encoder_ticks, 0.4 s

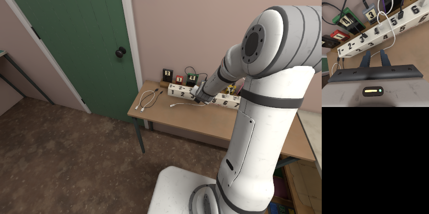R joints -16 24 129 26 -12 9, 585 124 117, 62 8 -78, -25 -92 -29, 29. Torso joints 480. Base. Camera -4 173 705, 59 19 -78, 30 -95 0
1871,2318,3513,2340,1907,2151,29,480,0,0,2048

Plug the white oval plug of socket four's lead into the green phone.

1844,2331,3455,2435,2077,2275,26,480,0,0,2048
